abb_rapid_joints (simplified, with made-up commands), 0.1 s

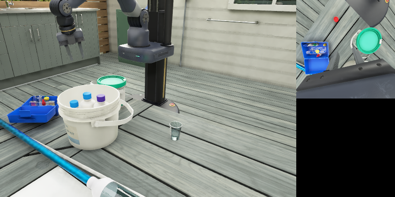R joints -3 53 63 -1 77 -53, 568 21 280, -24 -3 -97, -81 56 18, 43. Torso joints 374. Camera 1178 876 527, -74 -52 -43, -58 81 2
MoveAbsJ [-2.9,52.8,63.4,-1.2,77.4,-53.2], v10, fine, tool0;
g_MoveTo 43.0;
Set_torso [374.4];

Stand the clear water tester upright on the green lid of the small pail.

MoveAbsJ [-3.2,57.0,62.3,-11.9,66.4,-68.5], v500, fine, tool0;
